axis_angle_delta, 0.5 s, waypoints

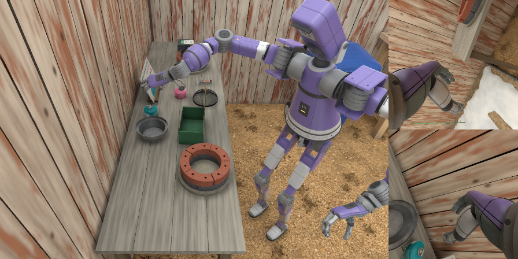R 571 -560 315, -3 -60 -80, 95 -26 16, 62, tips 15 8 124, 21 85 126, 4 85 125, -12 85 122. L 379 449 152, 52 33 -79, -68 72 -15, 62, tips 15 -9 125, 21 -85 126, 4 -85 126, -12 -86 122. Base. Camera 1096 532 1109, -44 -60 -67, -81 59 1

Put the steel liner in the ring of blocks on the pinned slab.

right position: 0.0 -0.1 0.0; rotation: 0.63 0.69 0.34 0.5; gripper: 6.2; thumb: 0.0 0.0 0.0; index: 0.0 0.0 0.0; ring: 0.0 0.0 0.0
left position: 0.0 0.0 0.0; rotation: 0.45 0.48 -0.75 0.1; gripper: 6.2; thumb: 0.0 0.1 0.0; index: 0.1 0.0 0.0; middle: 0.0 0.0 0.0; ring: 0.0 -0.1 0.0
base: 2.5 1.5 -12.0
